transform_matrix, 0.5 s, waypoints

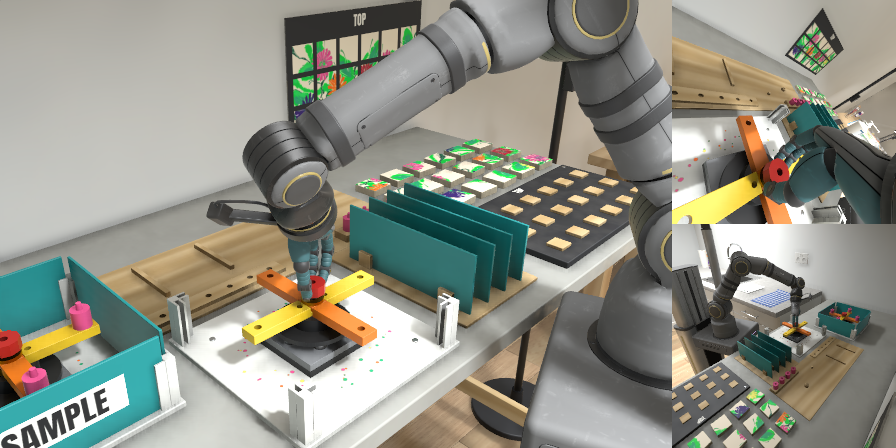R 443 133 83, 0 1 -100, 15 -99 -1, 25, tips 13 20 105, 20 57 105, 6 58 104. Base. Camera 133 714 478, 39 -81 -43, -90 -43 0
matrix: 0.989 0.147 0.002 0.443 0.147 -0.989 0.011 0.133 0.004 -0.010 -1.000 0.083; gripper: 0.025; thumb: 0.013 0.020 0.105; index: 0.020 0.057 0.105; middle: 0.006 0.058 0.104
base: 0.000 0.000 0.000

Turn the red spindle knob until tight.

matrix: 0.937 -0.350 -0.001 0.443 -0.350 -0.937 -0.004 0.133 0.001 0.004 -1.000 0.085; gripper: 0.029; thumb: 0.012 0.017 0.105; index: 0.020 0.060 0.105; middle: 0.006 0.061 0.105
